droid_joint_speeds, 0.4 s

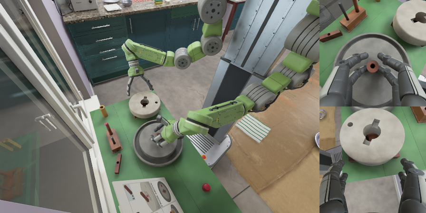R joints 45 -16 57 64 106 -159 59, 410 -345 54, 20 54 -82, 94 -35 0, 126, tips 18 -74 147, 18 74 147, -18 74 147, -18 -74 147. L joints -13 -21 76 46 57 -94 66, 536 -29 74, 24 -54 -81, -91 -41 0, 20, tips 18 18 147, 18 -18 147, -18 -18 147, -18 18 147. Torso joints 690. Base. Camera 749 223 672, -43 -48 -76, -76 65 1

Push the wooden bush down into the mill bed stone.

[0.00, -0.01, 0.01, 0.00, 0.01, 0.00, 0.00, 0.00, 0.000, 0.000, 0.000, 0.000, 0.000, 0.000, 0.000, 0.000, 0.000, 0.000, 0.000, 0.000, 0.00, -0.01, 0.04, 0.01, 0.01, -0.04, 0.03, 0.71, 0.000, 0.023, 0.000, 0.000, -0.023, -0.001, 0.000, -0.035, 0.003, 0.000, 0.035, 0.003, 0.000, 0.000, 0.000, 0.000]
